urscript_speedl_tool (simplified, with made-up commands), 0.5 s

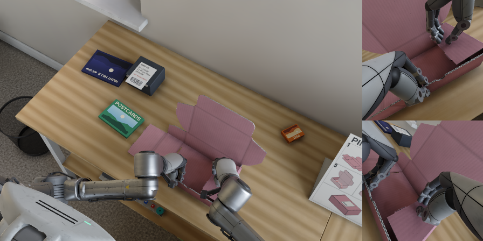R 158 1240 489, -6 99 9, 1 -9 100, 10, tips 18 42 130, 24 68 134, 6 70 134, -11 75 131. L 26 1271 491, 10 97 -21, -59 -12 -80, 0, tips 16 -35 133, 24 -48 133, 6 -48 131, -12 -48 130. Base. Camera 1323, 2 87 50, 100 -3 0

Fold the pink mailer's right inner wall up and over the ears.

right: speedl(in_tool([-0.007, -0.003, 0.006, 0.53, -0.20, -0.18]), a=5)
right: rq_move(166)
right: set_thumb([-0.001, -0.002, -0.001])
right: set_index([0.000, 0.000, 0.000])
right: set_middle([0.000, 0.000, 0.000])
right: set_ring([0.000, 0.000, 0.000])
left: speedl(in_tool([-0.001, 0.000, 0.000, 0.00, 0.00, 0.00]), a=5)
left: rq_move(255)
left: set_thumb([0.000, 0.000, 0.000])
left: set_index([0.000, 0.000, 0.000])
left: set_middle([0.000, 0.000, 0.000])
left: set_ring([0.000, 0.000, 0.000])
set_base([0.000, 0.000, -0.002])
